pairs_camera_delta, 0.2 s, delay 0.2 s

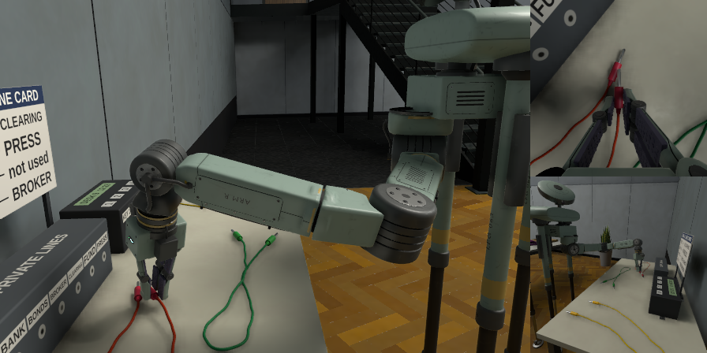R -200 197 758, -17 86 48, 78 -18 60, 14. Base. Camera 417, -2 -97 -25

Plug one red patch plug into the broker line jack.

position x=-14 y=-24 z=-33 rotation rx=-0.4 ry=-15.8 rz=-3.6 grip=-13
